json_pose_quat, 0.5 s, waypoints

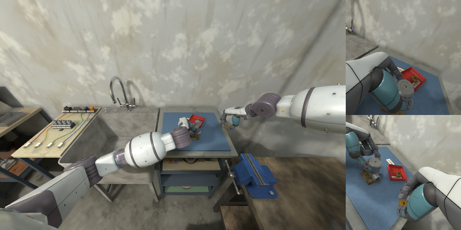R 733 -189 159, 0 1 -100, 79 61 0, 17, tips 22 40 153, 34 76 154, 9 79 154. L 725 7 119, 53 -57 -63, -73 -68 0, 30, tips 21 -23 153, 22 -92 155, 9 -56 79. Camera 162 20 655, 76 18 -62, 23 -97 0
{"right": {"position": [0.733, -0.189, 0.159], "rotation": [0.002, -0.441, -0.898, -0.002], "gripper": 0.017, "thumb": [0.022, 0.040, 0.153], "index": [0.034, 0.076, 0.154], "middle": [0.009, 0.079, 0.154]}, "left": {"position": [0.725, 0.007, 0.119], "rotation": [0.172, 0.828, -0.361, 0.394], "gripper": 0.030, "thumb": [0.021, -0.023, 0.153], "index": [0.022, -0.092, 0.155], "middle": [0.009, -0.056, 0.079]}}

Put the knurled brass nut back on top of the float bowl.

{"right": {"gripper": 0.002, "thumb": [0.023, 0.050, 0.150], "index": [0.033, 0.073, 0.153], "middle": [0.008, 0.073, 0.152]}, "left": {"position": [0.725, 0.007, 0.110], "gripper": 0.015, "thumb": [0.022, -0.041, 0.150], "index": [0.024, -0.074, 0.152]}}
